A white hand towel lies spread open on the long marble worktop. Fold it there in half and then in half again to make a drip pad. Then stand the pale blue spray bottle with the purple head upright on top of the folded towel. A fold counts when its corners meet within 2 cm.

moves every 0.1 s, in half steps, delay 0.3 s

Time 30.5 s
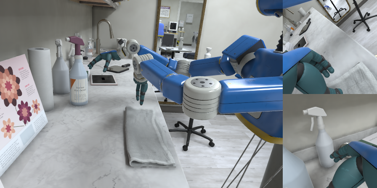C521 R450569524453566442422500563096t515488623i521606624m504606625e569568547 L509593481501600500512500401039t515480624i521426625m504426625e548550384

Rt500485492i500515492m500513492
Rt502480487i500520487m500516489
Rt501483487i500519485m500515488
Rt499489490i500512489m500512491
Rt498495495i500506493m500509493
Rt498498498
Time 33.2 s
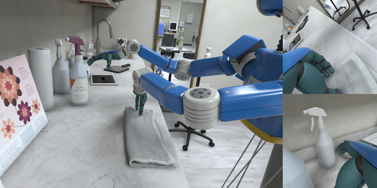C521 R450568524453566442422500563096t515464606i521629607m504631608e569568547 L509606481499600500512500401038t515480624i521427626m504427625e549557385

L503504490t500496500i500507499m500504500
L503504488t500496500i500506500m500504500
L503502488t500496500m500504500
L501502488t500496500i500504500m500504500
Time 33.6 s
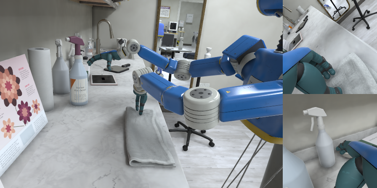C521 R450568524453566442422500563096t515464606i521629607m504631608e569568547 L509606481499600500512500401028t515476624i521434625m504432625e549557384

L501504488t500496500i500506500m500504501
L501504488t500496500m500504501
L501504488t500496500i500506500m500504500
L501504488t500496500i500507499m500505500
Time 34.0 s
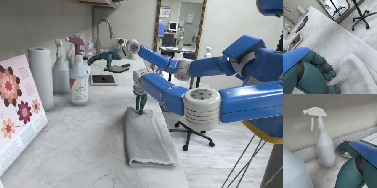C521 R450568524453566442422500563096t515464606i521629607m504631608e569568547 L510606480499600500512500401019t515472624i521439625m504437625e549558383

L503504488t500495500i500508499m500505500
L503506488t500495500i500503499m500505500
L503506488t501498500m500505500
L501504488m500506500
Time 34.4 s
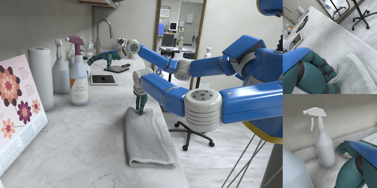C521 R450568524453566442422500563096t515464606i521629607m504631608e569568547 L510606478499600500512500401012t515469625i522443626m504441625e549558381

Lm500506499
Lm500506499
Lt501490497i499505498m500503498
Lt503477492i499513495m500507496
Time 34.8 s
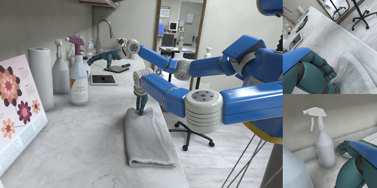C521 R450568524453566442422500563096t515464606i521629607m504631608e569568547 L510606477499600500512500401009t514469625i522444626m504447626e549558380

Lt504465485i498521490m501511493
L502504494t505464483i498522489m501512493
hold
hold
R499500496t500508507i500488510m500488510 L502486492
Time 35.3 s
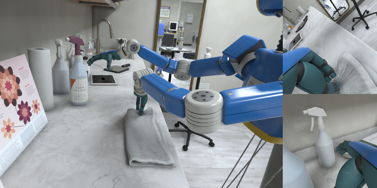C521 R450568524453566442422500563096t515464606i521629607m504631608e569568547 L510606477499600500512500401004t514466624i522447625m505447625e550558380

R497504491t500512510 L502464486t505465484
R491508483i500488510m500488510 L504428474m499513493
R486510477t500509506i500494504m500494504 L505402462
R485512473t500506503i500494504m500494504 L508392444t505465483m500514493
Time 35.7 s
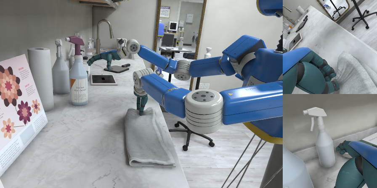C521 R449569524453566442422500563096t515467610i521624612m504625613e569569546 L510605476500600500512500401004t515465624i521447625m506447626e549557379

R483512472t500504502 L510400430i498522489
R483512472t500501501i500499500m500499500 L511416414e512460433
R481512472501500498500t500500499i500493502m500496501 L512430403t505465483i498523489e521468421
R481508472t500495497i501500500m500499500 L513452391e529484415
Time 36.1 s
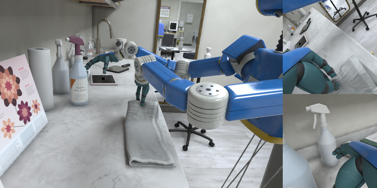C521 R446572520453566442422500562096t515478618i521615619m504615620e566569542 L511587468499600500512500401002t514465624i521446625m501449625e549548370

R482506470t500502501i500501500m500501500 L515470386e536494415
R484508470t500510504i500497501m500498500 L514492383t505464483e541504416
R482504470t501521506i499488503m500494501 L514506383m504512494e547506418
R481504472t500499500i500501500m500500501 L513524385
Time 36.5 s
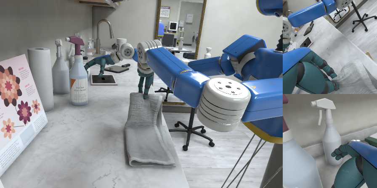C521 R442575515454567442422501562096t515477617i521611621m504612621e563568538 L513575449499600500512500401002t514465624i521447625m501449625e555544353

R481502472t500493498 L512536389m502514493
R481502472t500490497 L512550395i498523488
R481502472m500501499 L512560401
R483502474 L512566412
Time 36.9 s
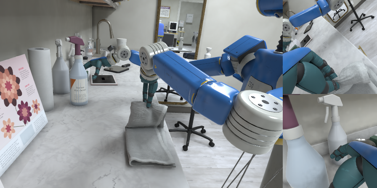C521 R438576509454567442422501562096t515488622i521608622m504611622e559567533 L515578426499600500512500401003t515465624i521447625m508447626e566546336

R484500476 L510566426
R487498481 L509560442e532514476
R490498485 L506550458499500498500
R495496490 L505534475
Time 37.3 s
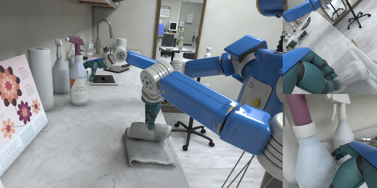C521 R434577504454567442422500562096t515481619i521612621m504613621e557566528 L517588409499600500512500401003t515465625i521447625m507448627e575550327

R497498495 L505520485
hold
L502500499
hold
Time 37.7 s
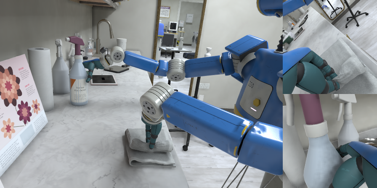C521 R431577501454567442422500562096t515481619i521612621m504613621e555564525 L518599400501600500512500401003t515465625i521447625m507448627e580553323

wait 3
R503498503 L501498504
hold
hold
R503496503
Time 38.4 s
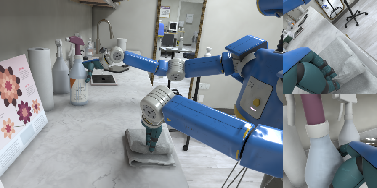C521 R431577500454567442422500562096t515481619i521612621m504613621e555564524 L518600399501600500512500401003t515465625i521447625m507448627e581553323

hold
hold
Rt500505503i500494503m500496503 Lt504468486i498519491m498512493
L502498499t501486495i499504497m497500497
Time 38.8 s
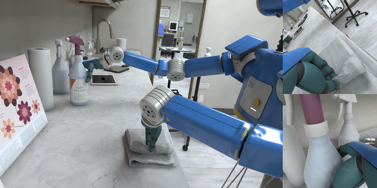C521 R431577501454567442422500562096t515481619i521612621m504613621e555564524 L518600399501600500512500401003t515465625i521447625m507448627e581554323

Ri500494503m500496503 Lt500507500i500486501m497485499
Rt500504502i500495502m500495502 L501498502t500515500i500482500m497481499
Rt500505502m500495501 L503496505t500518500i500481500m498481499
Rt500505502m500495501 L502496507m499489500
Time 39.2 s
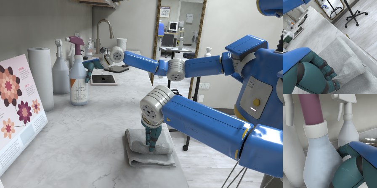C521 R431577501454567442422500562096t515485622i521607623m504609624e555564524 L518600399501600500512500401007t515465624i521443625m506443626e581554323

Rt500505501i500498501m500495500 L502496507t500504500i500496500m499496500
Rt500499500i500492501m500494500 L502498509
Rm500495500 L500498508t500498500m500501500
Ri500499500m500494500 L500500508i500501500
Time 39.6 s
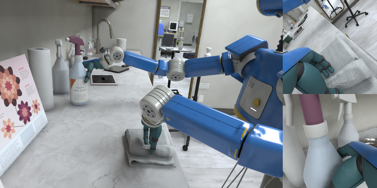C521 R431577501454567442422500562096t515488623i521604625m504603625e555564524 L518600400501600500512500401041t515481624i521425625m504425625e580554323

Rm500495500 L500502508
Ri500504500m500495500 L502504507
Rm500495500 L503504505
Rm500495500 L502504501
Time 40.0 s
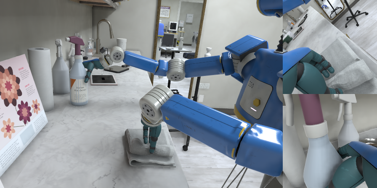C521 R431577501454567442422500562096t515487623i521599625m504597625e555564524 L518601401501600500512500401039t515480624i521426625m504426625e580554324

Rt500507502i500495501m500498500 L502504492
Rt500521504i500486502m500493500 L505502485
Rt501534504i499477502m500489499 L506500473
Rt501535503i499478502m500486499 L506498464
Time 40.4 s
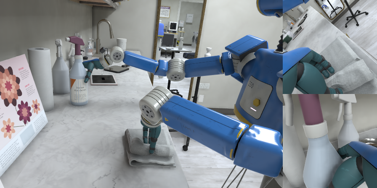C521 R431577501454567442422500562094t515488623i521600626m504594625e555564524 L517602401501600500512500401038t515480624i521426625m504426625e580555324

Rt502536502i500478500m500481498 L506494458
Ri500478499 L506492458
L507490454
L507486456
